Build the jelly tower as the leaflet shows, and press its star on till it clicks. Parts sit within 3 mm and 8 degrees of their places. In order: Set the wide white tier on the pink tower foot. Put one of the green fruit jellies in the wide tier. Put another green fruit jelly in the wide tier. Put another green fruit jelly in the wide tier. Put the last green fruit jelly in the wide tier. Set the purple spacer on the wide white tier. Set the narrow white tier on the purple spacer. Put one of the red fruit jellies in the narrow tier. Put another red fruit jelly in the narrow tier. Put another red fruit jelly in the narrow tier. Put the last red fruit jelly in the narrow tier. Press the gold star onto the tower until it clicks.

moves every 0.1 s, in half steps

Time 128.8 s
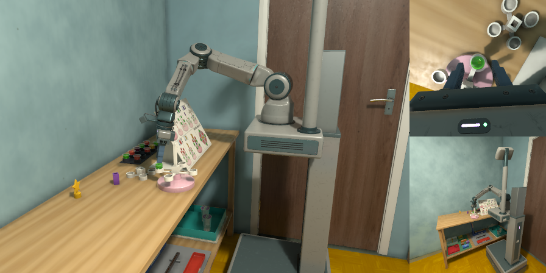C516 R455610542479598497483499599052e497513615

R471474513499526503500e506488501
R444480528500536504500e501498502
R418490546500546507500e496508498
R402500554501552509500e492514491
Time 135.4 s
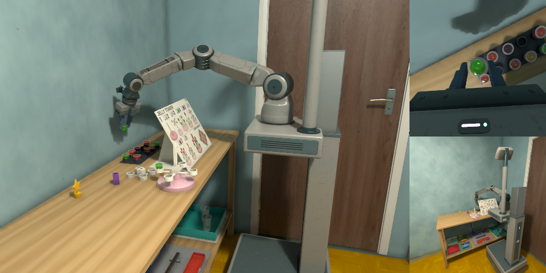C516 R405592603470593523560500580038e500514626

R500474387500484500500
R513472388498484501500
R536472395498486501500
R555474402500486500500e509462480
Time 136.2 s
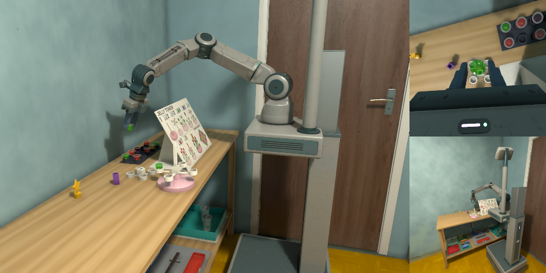C516 R424582565465592516541500591038e503500616

R610482460499486498500e538446516
R611482466499486498500e539446513
R612482468500484500500e541448510
R611484466500484500500e541450505
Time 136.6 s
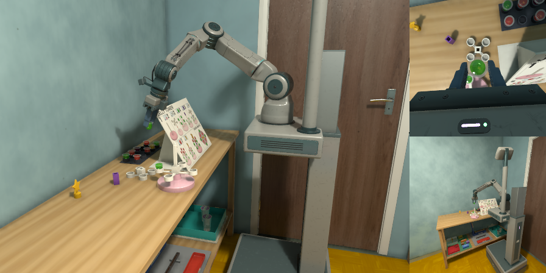C516 R447578558463592512531500595038e511488619

R611484466499486498500e539454502
R611484466499486498500e538456497
R612488468501486497500e535460492
R611498466501486497500e530466488
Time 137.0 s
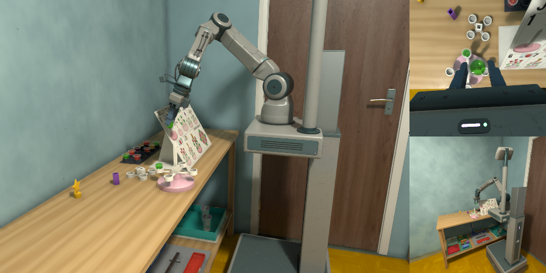C516 R469575551462592508521500598038e519479618

R607518467499486498500e514478482
R599542469499484498500e496494474
R581570475501484497500e471516469
R558594483501484497500e449542463
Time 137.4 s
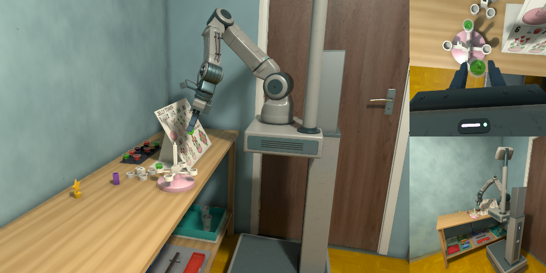C516 R488583545462592504511500599038e518477613

R534608491501486497500e433564468
R516610495499486498500e430576475
R506592499500488500500e443572484
R504568500500490500500
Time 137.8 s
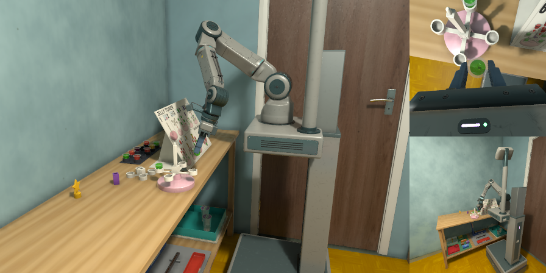C516 R493602543462593501502500600038e505491607

R503536501
R500514500
hold
hold
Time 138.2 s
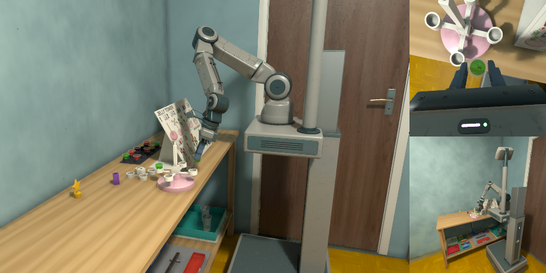C516 R493609543462593500499500600038e503495607

hold
R491504478
R481510455
R477518441
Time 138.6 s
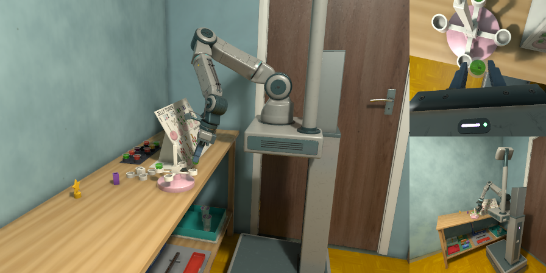C516 R490610537462593500499500600038e501497603

R481524446
R488532465e477540470
R494536483
R498526497
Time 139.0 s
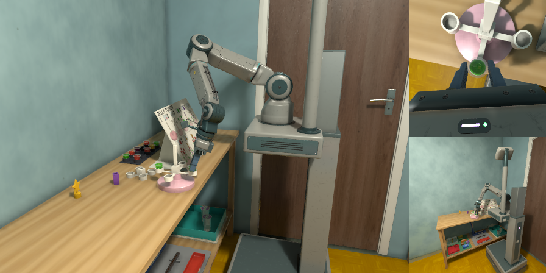C516 R488617531463593500499500600038e497504596

hold
hold
hold
R500500500500500500514
